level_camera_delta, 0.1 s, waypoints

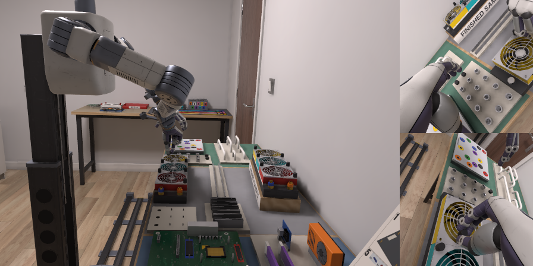R -125 385 1288, 0 100 -1, 25 1 97, 5, tips 16 36 125, 25 56 126, 6 56 125, -10 43 56, -22 42 51. L -142 327 1504, 0 100 0, -95 0 30, 96, tips 15 28 114, 21 -121 115, 4 -122 116, -13 -122 112, -28 -117 92. Base. Camera 1299, 1 22 97, 100 -3 0

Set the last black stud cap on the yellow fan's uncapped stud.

R478497573500490500495t503513496i497491497m500496498r500500500l501499502 L500500500500500499500t499500500m500500500r500501500l500498499 B500500500
